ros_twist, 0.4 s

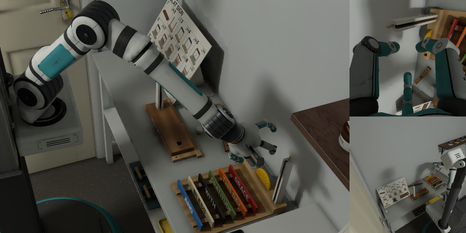R 664 -347 274, 68 10 -73, -53 75 -39, 82, tips 0 -37 146, 35 -11 147, 42 58 147, -23 32 147, -68 -22 147. Base. Camera 55 -1212 1360, 26 68 -69, 95 -32 4

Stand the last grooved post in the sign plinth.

twist: {linear: {x: 0.064, y: -0.102, z: -0.029}, angular: {x: -0.01, y: -0.06, z: -0.17}}
gripper: {position: 0.083}
thumb: {thumb_x: 0.000, thumb_y: 0.000, thumb_z: 0.000}
index: {index_x: 0.000, index_y: 0.000, index_z: 0.000}
middle: {middle_x: 0.000, middle_y: 0.000, middle_z: 0.000}
ring: {ring_x: 0.000, ring_y: 0.000, ring_z: 0.000}
little: {little_x: 0.000, little_y: 0.000, little_z: 0.000}
cmd_vel: {linear: {x: 0.000, y: 0.000}, angular: {z: 0.000}}
